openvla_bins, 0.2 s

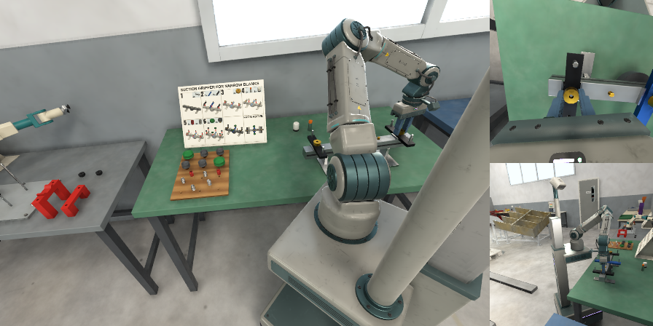R 625 -130 915, 9 77 63, -96 24 -16, 27. Base. Camera 1451, -9 -77 -63

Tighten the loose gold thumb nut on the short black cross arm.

128 128 128 128 129 129 0 128 128 128
